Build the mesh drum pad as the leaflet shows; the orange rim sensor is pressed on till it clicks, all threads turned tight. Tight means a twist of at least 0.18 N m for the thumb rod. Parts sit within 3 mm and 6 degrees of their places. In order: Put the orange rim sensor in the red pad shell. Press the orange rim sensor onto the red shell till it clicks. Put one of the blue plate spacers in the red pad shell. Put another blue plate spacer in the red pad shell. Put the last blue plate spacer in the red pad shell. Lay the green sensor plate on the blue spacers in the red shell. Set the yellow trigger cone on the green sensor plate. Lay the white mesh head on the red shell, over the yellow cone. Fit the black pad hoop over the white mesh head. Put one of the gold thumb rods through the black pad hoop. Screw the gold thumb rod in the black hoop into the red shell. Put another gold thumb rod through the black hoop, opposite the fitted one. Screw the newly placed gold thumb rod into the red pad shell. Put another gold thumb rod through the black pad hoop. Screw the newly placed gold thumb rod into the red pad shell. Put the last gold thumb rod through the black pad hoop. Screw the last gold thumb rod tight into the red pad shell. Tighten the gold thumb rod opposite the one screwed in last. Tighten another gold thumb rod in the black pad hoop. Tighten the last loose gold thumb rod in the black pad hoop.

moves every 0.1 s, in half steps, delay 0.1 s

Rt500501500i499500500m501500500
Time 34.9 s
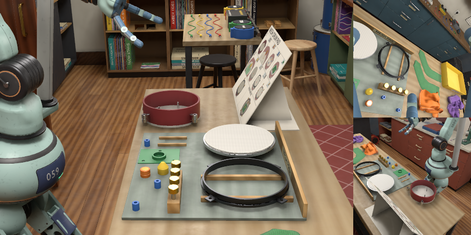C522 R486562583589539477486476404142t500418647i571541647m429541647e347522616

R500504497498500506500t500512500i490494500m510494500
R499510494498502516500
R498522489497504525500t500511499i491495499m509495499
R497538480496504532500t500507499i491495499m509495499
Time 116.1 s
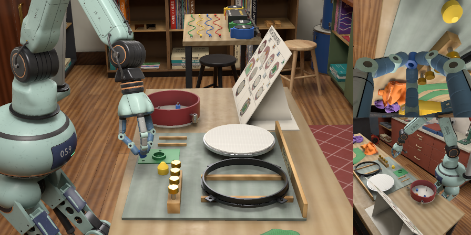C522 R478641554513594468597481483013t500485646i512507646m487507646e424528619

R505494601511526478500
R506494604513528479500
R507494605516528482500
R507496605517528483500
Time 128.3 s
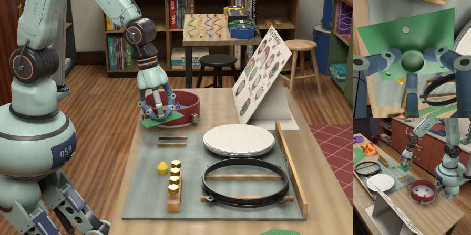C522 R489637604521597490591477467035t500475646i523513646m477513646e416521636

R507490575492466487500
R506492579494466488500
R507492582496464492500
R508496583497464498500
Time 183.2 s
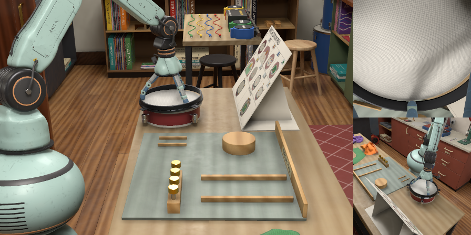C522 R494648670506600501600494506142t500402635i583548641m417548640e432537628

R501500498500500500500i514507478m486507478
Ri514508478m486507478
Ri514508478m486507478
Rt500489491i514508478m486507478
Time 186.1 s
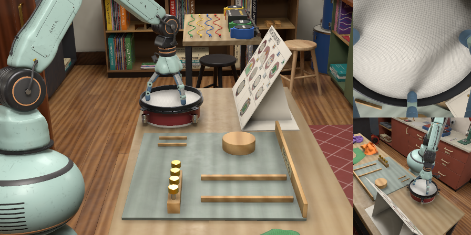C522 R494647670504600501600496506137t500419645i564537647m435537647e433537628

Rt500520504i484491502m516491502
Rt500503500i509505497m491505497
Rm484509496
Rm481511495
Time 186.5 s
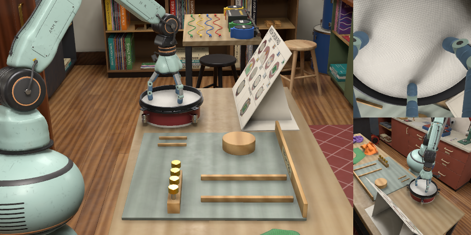C522 R494646670504600501600496506106t500429648i548528650m451528650e433537627

Rt500498499m493504498
Rm499500500
Rm502499501
Rt500498500
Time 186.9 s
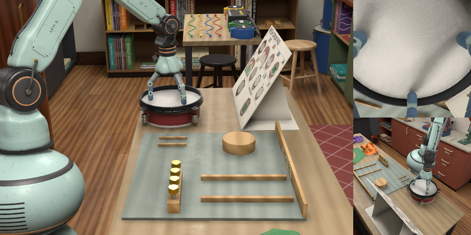C522 R494646670504600501600496506130t500427646i562536646m435538646e433537628

hold
Rt500499501
hold
R498504499
R498480499
R497446500
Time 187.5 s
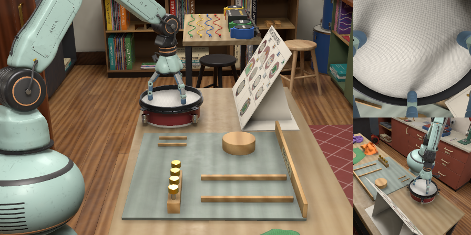C522 R494646670504600501600496506130t500427647i562536646m436537647e433537627

R499420502
R500418500t500501500
R500446500
R500478500
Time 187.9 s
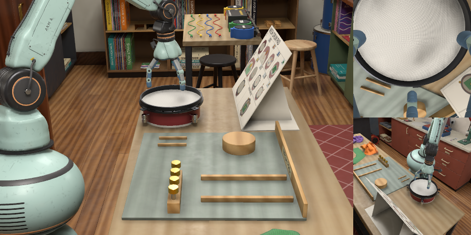C522 R494632670506600501600494506130t500426647i562536646m436537647e428532624

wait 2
Ri501501500
Rt500498500i503502500m499501500
Rt500495500i505503500m496502500
Rt500492500i507504500m494504500
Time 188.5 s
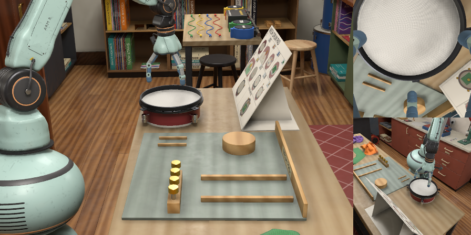C522 R494629670506600501600494506132t500426647i564537646m436537647e427531623

Rt500496501m494503500
Rt500497500
Rt500498500
hold
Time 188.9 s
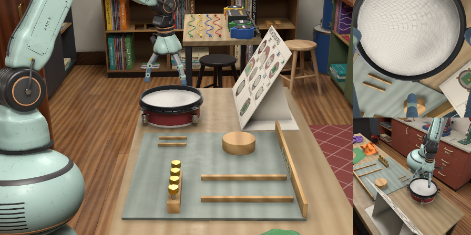C522 R494629670506600501600494506142t500420647i571541646m429541647e427531623

hold
R498500503502508501500t500510500i491495500m508495500
R494502508502518501500t500512500i489493500m511494500
R488504516502528501500t500511500i490494500
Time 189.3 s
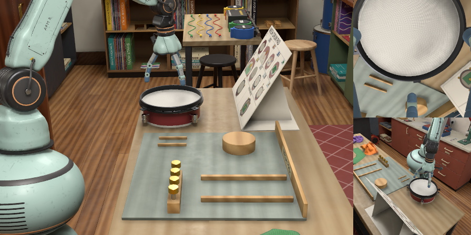C522 R493629670505600502600495502137t500423647i566538647m433538647e427531623

R482504524500534503500t500508500i490494500m509495500
R479504529500536503500t500506500i490494500m510495500
R477506531500534503500t500505500i490494500m510494500
R475506531502534504500t500505500i490494500m509495500
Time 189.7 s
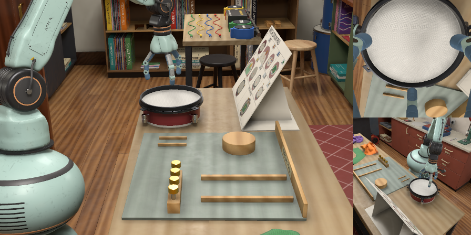C522 R490630676504600501597496477111t500434647i553531647m445532647e426532625

R475506531503536502500t500507500i490494500m510494500
R475506531502536501500t500508499i490494500m510494500
R475508531500536503500t500509499i490494500m510494500
R476508532500534503500t500509500i490494500m510494500
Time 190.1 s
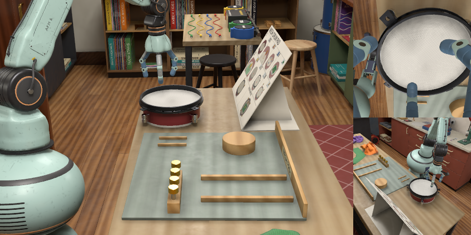C522 R484632682503600500588498452088t500442647i542524647m457525647e425533628

R477510531500536503500t500509500i489494500m510494500
R478512526500534503500t500508500i489494500m511494500
R481512523500534503500t500511500i489494500m511494500
R487510518500528503500t500512500i489494500m511494500
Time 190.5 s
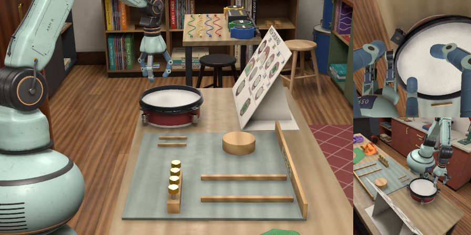C522 R479634688501600500572499431063t500453647i530517647m468518647e425535631

R493508510502520501500t500512500i495497500m510494500
R498504503502510501500t500512500i495497500m505497500
Rt500512500i497498500m504497500
Rt500506500i498499499m502499499
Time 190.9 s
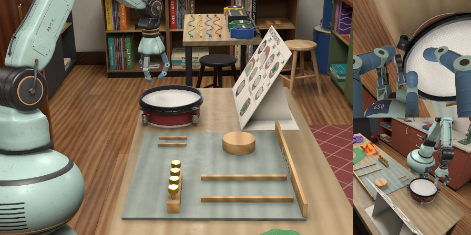C522 R477635690500600500563500422039t500468647i522513647m478513647e425536633

Rt500503499i493496498m507496498
R500502500t500505500i499500500m501500500
R500510500t500505499i494497498m506497498
R500518500t500510497i490494495m510494495
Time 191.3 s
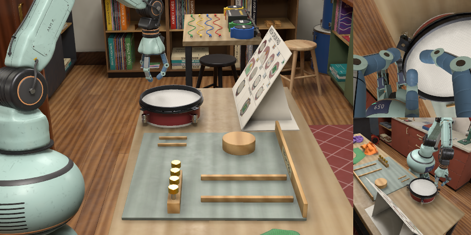C522 R477635690500600500563500422029t500475646i518511646m482511646e425536633

R500526500t500501500i502501500m498501500
R500530500i505503502m495503502
R500532500
R500532500498500499500
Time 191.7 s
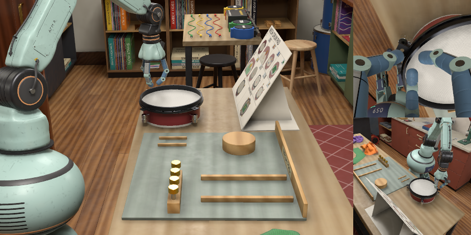C522 R477641690500600500563500422026t500478646i518510645m482510646e426538634

R500528500
R500518500
R500510500
hold
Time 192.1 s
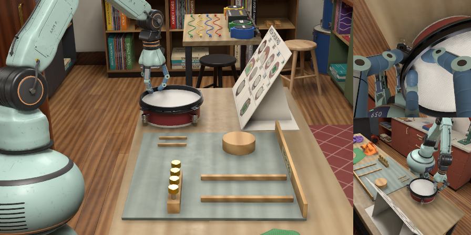C522 R478646690500600500563500422029t500477646i520512646m480512647e427540636

hold
Rt500503501i496498500m504497500
R501506498
Rt500504501i496498500m504497500
Rt500505500i496497500m505497500
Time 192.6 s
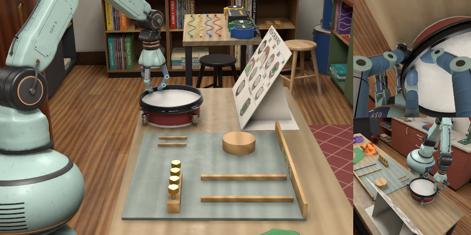C522 R477646691500600500563500422025t500479647i518510646m482510647e427540636

R501506498t500506500i496497500m505497500
Rt500506500i496497500m505497500
R501502498t500501500i496497500m505497500
R501498498t500500499i495497500m506496499
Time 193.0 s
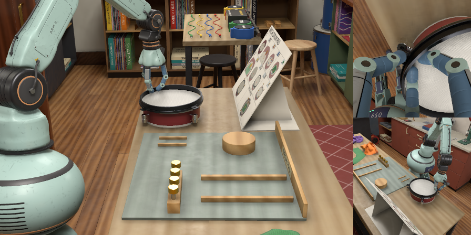C522 R477646691500600501563500422017t500482647i514509647m487508647e427540636

R500494500i495496499m506495499
R498492503i495496499m506496499
R496498505i495496499m505496499
R498506503i495497500m504497499
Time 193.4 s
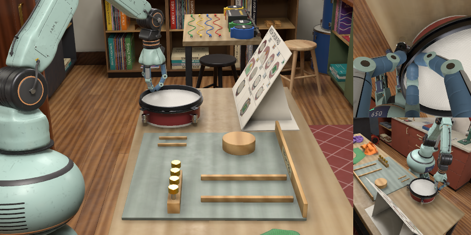C522 R477645690500600500563500422009t500482646i509506647m492505647e427539636

R499510502i495497499
R500508500t500504499i495497497m506496497
Rt500508497i490494493m511493493
Rt500504500i497498499m503498499
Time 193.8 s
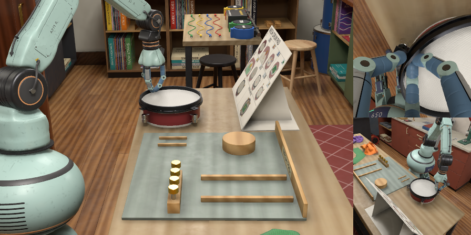C522 R477646691500600500563500422005t500483646i507504647m494504647e427540636

Rt500501501
Rt500501500i494497497m506497497
Rt500503498i492495495m509495495
Rt500501498i496498496m504498496
Rt500497500i504503499m495503499
R499502502502500501500t500494501i510506500m489507500
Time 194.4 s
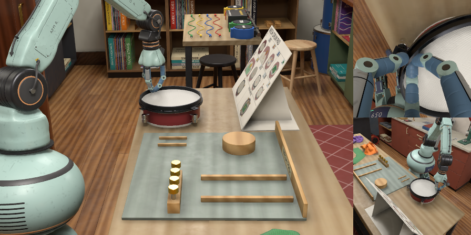C522 R477646691500600500563500422002t500486646i507503647m495503647e427540636

Ri510506500m489506500
Rm490505501
Ri505503500m492504500
R500498500i502501500
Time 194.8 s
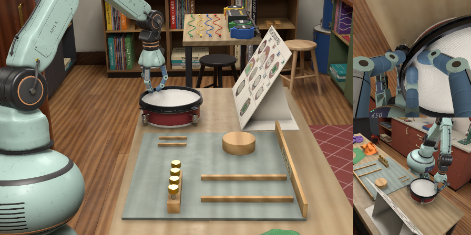C522 R477647691500600500563500422020t500481646i516509646m485509646e427540636

R500484500
R502466497m500500501
R514454481m502499500
R527448463498500499500
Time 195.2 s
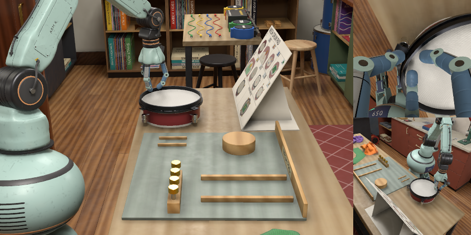C522 R477643691500600500563500422026t500480647i517510646m480511646e427539635

R541452448m502499500
R544460443
R540470450
R527478463
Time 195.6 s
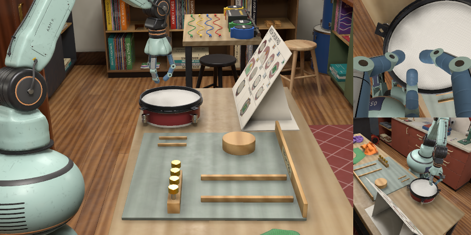C522 R485633681500600500563500422024t500480647i517510646m482510647e427534628

R514490481
hold
hold
hold
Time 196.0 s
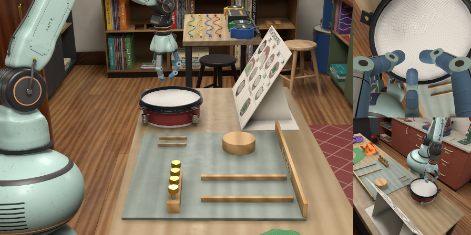C522 R489630676500600500563500422024t500480647i517510646m483510647e427533626

R501500486504506495500t500495500i504502500m496502500
R501498468511514488500
R501496444516516482500m496502500
R501496424517518477500
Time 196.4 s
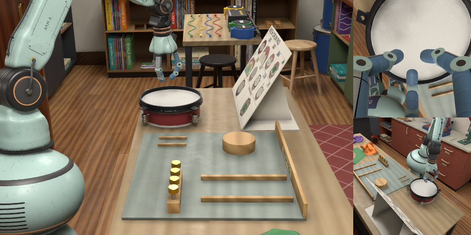C522 R489630673504600504559500419029t500477647i520511646m481511647e425530623

R503498408517520473500
R503498401516520472500
R504498396512520474500
R504500394509520477500
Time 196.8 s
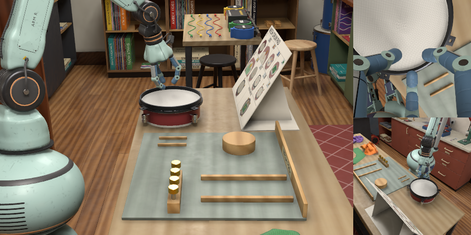C522 R491630654524596515547502412033t500475647i521512646m479512647e413522611

R505500392505520479500
R505500395501518481500
R507502393499518484500
R507502393497520490500
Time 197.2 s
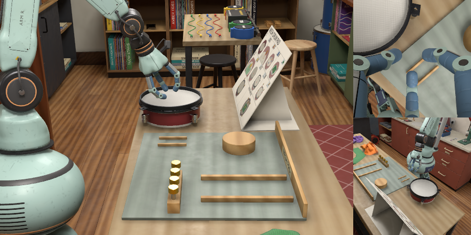C522 R492630631541590516534501406033t500475647i521512646m478512647e404518603

R507502393495520496500
R507504393493520500500
R509504393492520504500
R509506393494518508500
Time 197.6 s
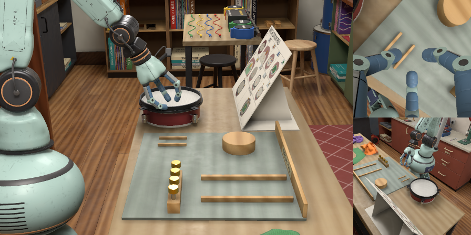C522 R494630609547588508520498402033t500475647i521512646m478512647e401517600

R511506394495518514500
R511508394494520518500
R511508394496520522500
R513510395498520526500
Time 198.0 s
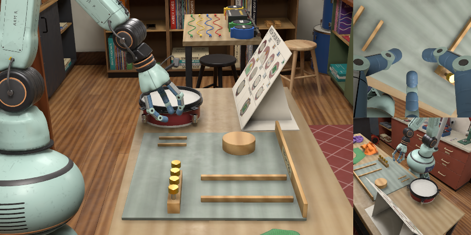C522 R496631585539592499507495400033t500475647i521512646m478512647e407517597

R513512395502520531500
R513514398505520531500
R510518405507520530500
R510522415507520530500
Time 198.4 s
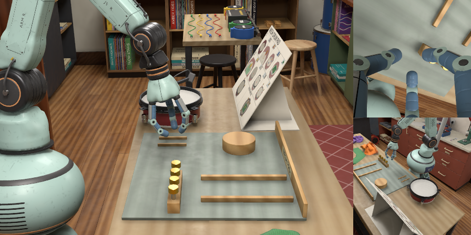C522 R498633563519598496493497400033t500475647i521512646m478512647e422520590

R508522442506516522500
R505522466504512515500
R501512486502508507500
hold
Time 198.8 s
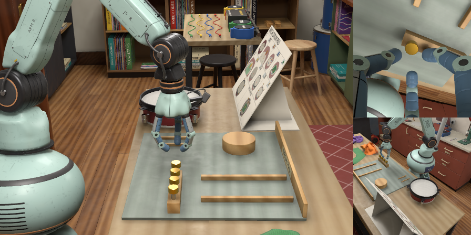C522 R499638549501600500481500402033t500475647i521512646m478512647e435526580

R500500500500500500500
hold
R502506501
R499528504
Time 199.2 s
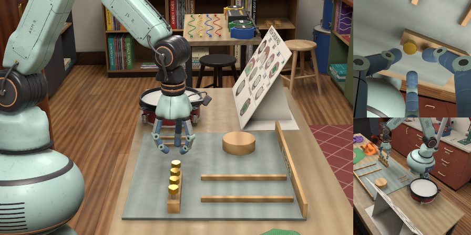C522 R499639549500600500480500402033t500475647i521512646m478512647e436526580

R500550507499500502500
R499554504
R499544502
R499524502
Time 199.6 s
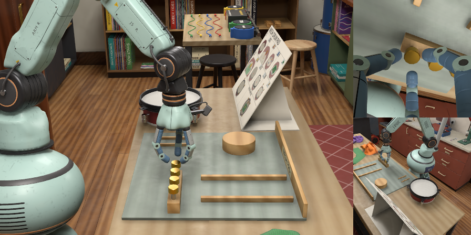C522 R499647550499600500480500402033t500475647i521512646m478512647e441529579

hold
R500500500
hold
Rt500505500i496498500m505497500
hold
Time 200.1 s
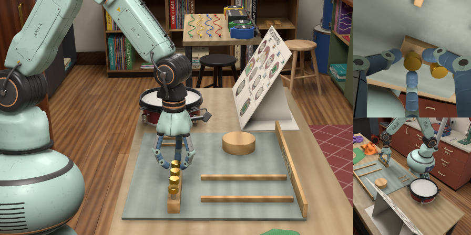C522 R499650550499600500480500402033t500475647i521512646m478512647e442530578

Rt500505500
Rt500505500i496498500m505497500
Rt500505500i496498500m505497500
Rt500501500i499500500m502499500
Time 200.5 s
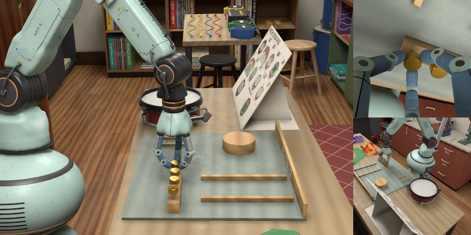C522 R499650550499600500480500402024t500481647i518510646m483510647e442530578

Rt500506497i492496496m508495495
Rt500511494i485491492m515491491
Rt500515492i481489489m519489488
hold
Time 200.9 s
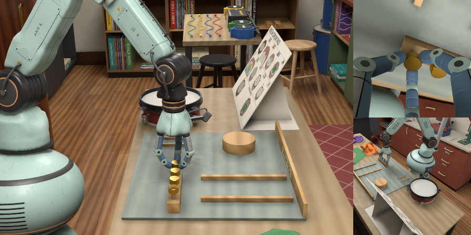C522 R499650550499600500480500402020t500482647i517510646m485509647e442530578

hold
hold
R500498500
R500492500
R500484500
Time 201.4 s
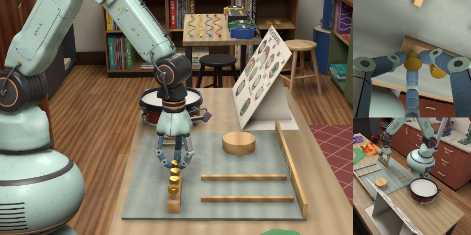C522 R499650550499600500480500402019t500483646i516509646m485509646e442530578

R500478500
R500474500
R500470500
R501466498
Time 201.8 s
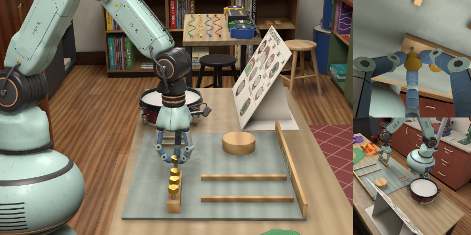C522 R499646550499600500480500402019t500483646i516509646m485509646e440528579

R500464500
R500462500
R500466500
R500472500
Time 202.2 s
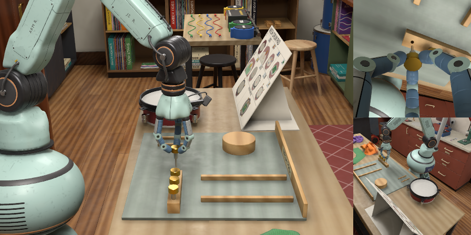C522 R499638550500600500480500402019t500483646i516509646m485509646e436526580

R500482500
hold
hold
hold
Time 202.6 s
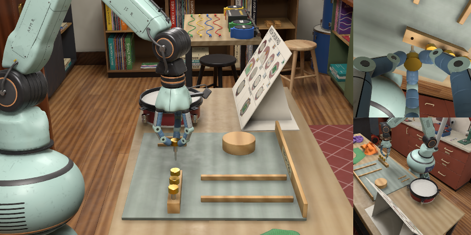C522 R499634550499600500480500402019t500483646i516509646m485509646e434525581

R502492504500490497500
R502484507498480493500
R501478513494474491500
R500476517493468490500
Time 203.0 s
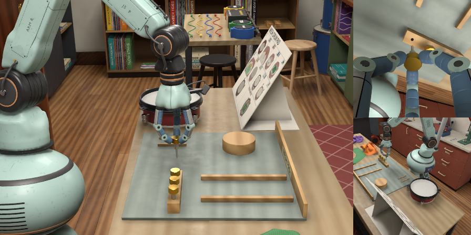C522 R500632551503600499489499401019t500483646i516509646m485509646e432524582

R502478521492466487500
R502482524492466487500
R503484527492468487500
R503484527491468486500
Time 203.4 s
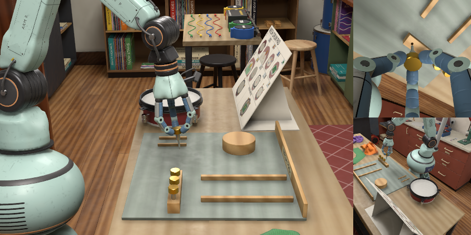C522 R500628556513599495514493401019t500483646i516509646m485509646e425521586

R503486530491468486500
R502488531489468485500
R504490532489468485500
R502490534489468485500i481490489m517488490
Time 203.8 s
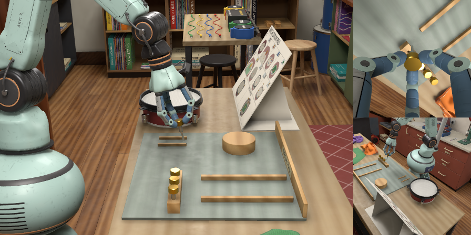C522 R501625562526596492536483408019t500483646i516509646m485509646e417519591

R504490535489468485500
R504492535488468486500
R504492535488468486500
R504494535488468486500
